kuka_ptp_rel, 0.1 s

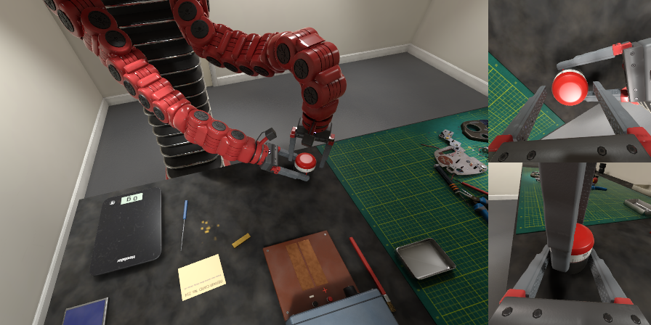R joints -42 16 1 7 73 -10 98, 581 392 816, 32 86 -39, 94 -35 0, 61. L joints -11 16 30 15 41 -39 126, 581 393 856, 0 0 -100, -55 -83 0, 80. Torso joints 691. Camera 962 133 1356, -64 12 -76, 25 97 -5

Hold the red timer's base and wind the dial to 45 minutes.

R: GRIP(51.1)
L: PTP_REL {A1 -0.09, A2 0.07, A3 -0.05, A4 -0.06, A5 -0.41, A6 -0.03, A7 -0.17}
L: GRIP(41.2)
